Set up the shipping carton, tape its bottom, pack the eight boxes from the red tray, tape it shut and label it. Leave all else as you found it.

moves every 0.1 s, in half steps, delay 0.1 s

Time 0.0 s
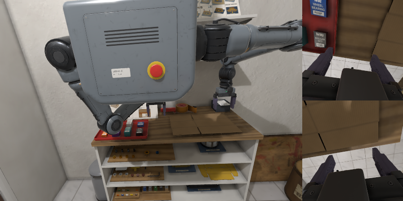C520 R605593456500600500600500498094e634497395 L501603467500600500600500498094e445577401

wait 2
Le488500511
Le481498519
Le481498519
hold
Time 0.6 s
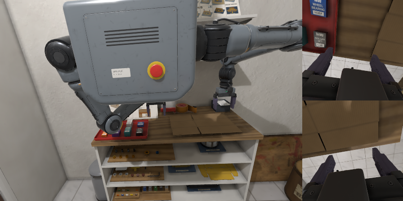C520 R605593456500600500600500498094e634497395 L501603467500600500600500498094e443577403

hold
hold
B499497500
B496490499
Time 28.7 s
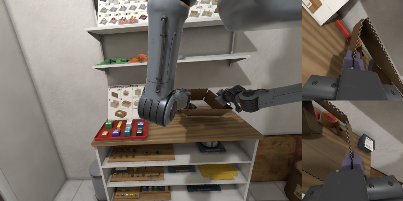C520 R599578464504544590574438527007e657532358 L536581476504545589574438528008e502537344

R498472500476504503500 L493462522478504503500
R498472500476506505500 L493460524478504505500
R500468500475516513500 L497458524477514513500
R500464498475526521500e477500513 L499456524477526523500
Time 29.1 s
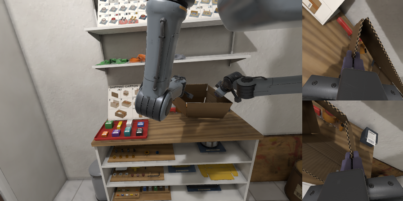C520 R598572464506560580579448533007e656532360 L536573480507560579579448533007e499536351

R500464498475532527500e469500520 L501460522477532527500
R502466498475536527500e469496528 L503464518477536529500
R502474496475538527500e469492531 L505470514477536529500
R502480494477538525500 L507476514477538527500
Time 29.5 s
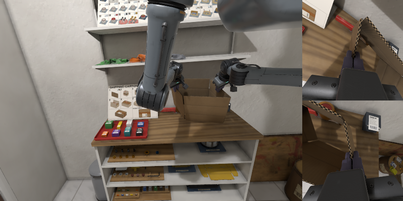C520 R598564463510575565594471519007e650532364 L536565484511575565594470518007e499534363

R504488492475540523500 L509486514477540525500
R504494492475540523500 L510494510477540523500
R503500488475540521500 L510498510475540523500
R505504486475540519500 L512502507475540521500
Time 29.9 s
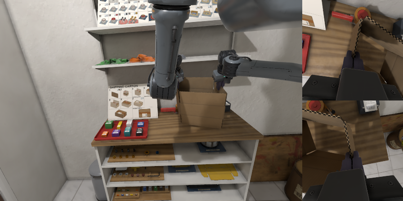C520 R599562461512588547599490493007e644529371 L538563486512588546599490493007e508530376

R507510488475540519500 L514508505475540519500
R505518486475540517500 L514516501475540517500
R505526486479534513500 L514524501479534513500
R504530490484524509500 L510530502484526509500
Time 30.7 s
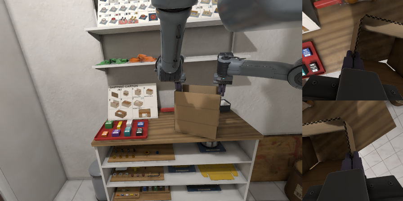C520 R600572457509598519590501456007e634527375 L542572487509598519590501456007e516519395

hold
R500500500
R500502500498500500540 L500500500500500500540
R500502500498500500540 L500500500500500500540
R500500500500500500540 L500498500500500498540
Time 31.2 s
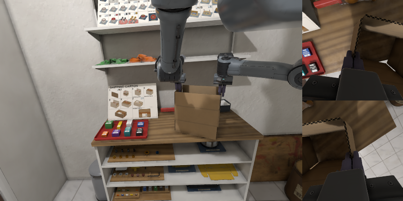C520 R600572457509598519590500456007e634527375 L542572487509598519590501456007e516519395

R500500500500500500540 L500498500500500498540
R500500500500500500536 L500500500500500500535
R500500500
hold
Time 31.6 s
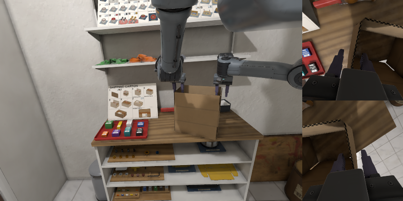C520 R600572457509598519590500456047e634527375 L542572487509598519590500456047e516519395

hold
hold
hold
R500496500504500500500 L500500500500500500504
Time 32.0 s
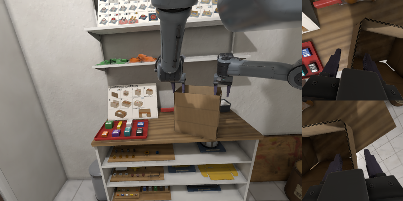C520 R600572457509598519590500456056e634527375 L542572487509598519590500456056e516519395

R500480502524498501500 L504498502502498500500
R500464500546496500500 L508498504504498498504
R500456498556496499500 L510498504
R500452498558498501500 L510498504504500498505
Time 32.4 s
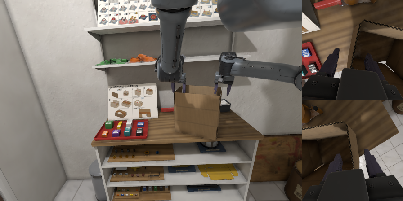C520 R601568457509593536591508458056e638530369 L543572487510597520590500457064e516519395

R500448500558498501500 L510496506504498496500
R502448498558496499500 L510498504504498496504
R504450496554494497500 L510494506
R508458492548488492489 L510496506504498498504
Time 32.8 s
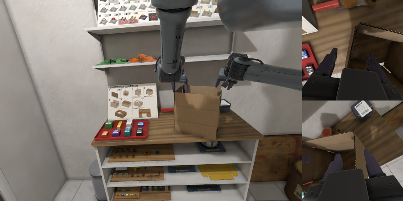C520 R601557457507569572591524467056e643536351 L545571488512597523591499457073e516520394

R519478487531478474500 L510496506504498498500
R531498482516470459480 L510498504504500498504
R537506482508468454500 L510498506504500498500
R537508482504468452490 L510498504504498498504
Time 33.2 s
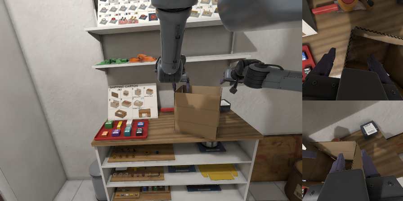C520 R605552454505549587598513488036e656536343 L547570489513596525591499458081e516520394

R529510485504466458500 L510496504504498496500
R525514489502464464492 L508496504504498496505
R520520495499460472500 L510496506
R512524499497458480496 L510496506504500498504
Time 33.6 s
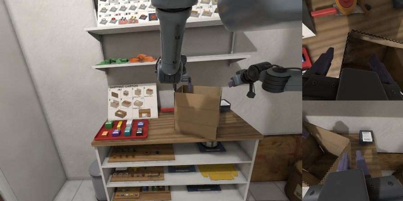C520 R612555450495547588596478517018e679528341 L550570490515595529591498460090e517520393

R504526504493454488500e583444516 L510496506504498498500
R496532506490452494495e573442529 L508498502502498498500
R493536512486448503500 L506498504502500498500
R485542515481446511500
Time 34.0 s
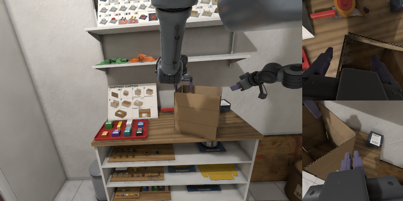C520 R612561451470552580582472550008e694516346 L552569491517594531592497460094e517521393

R483542515477446515500
R481542515475444515492
R481540515475444517500
R483534513477450517500
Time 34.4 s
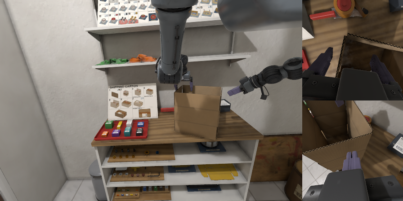C520 R609570454440558555560487579000e695512356 L552569491517594531592497460094e517521393

R488518507484470511500
hold
R498502498498498500500
hold
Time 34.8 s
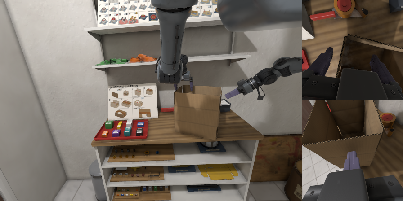C520 R607574455425557533540500591000e690511368 L552569491517594531592497460094e517521393

R494498504 L504498498
R474494509 L523496483498498500500
R453492516500498500500 L545496468496494502500
R443500523 L556502467494492504500
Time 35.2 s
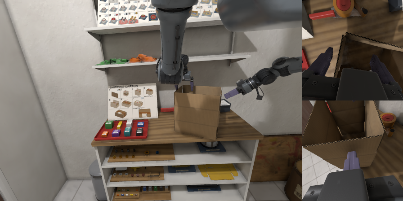C520 R605574456425557533540500592000e689511370 L554569490517594530592497461094e518521392

R445510525 L559512473492490504500
R445524525 L559524477490490504500
R449538524 L553534479490490504500
R461544520 L547546482490490504500
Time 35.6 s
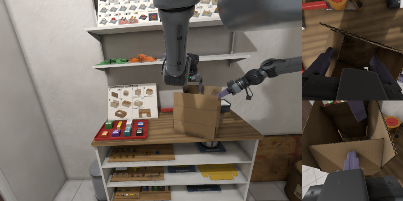C520 R592577462425557532539500592000e677514378 L567572483510596526595498469094e524522391

R472546509 L539556484490490504500
R482534505 L529562489492492502500
R490524502 L518562493494494500500
L508542494496496500500
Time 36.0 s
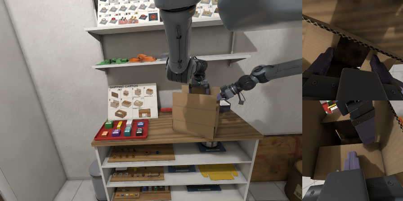C520 R587584465424557532539500592000e671516380 L574582481505598521597500474094e527519393

L504516496
hold
hold
R535486474
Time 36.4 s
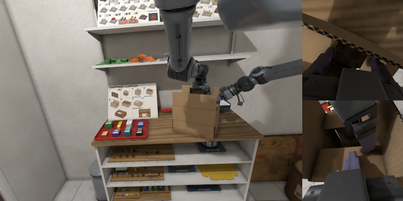C520 R587585465424557532539500592000e670516381 L575587480504598519597500476094e528518394

R568466453
R580456446502502498500
R561458445502502500510
R529472435504508498500e563488435
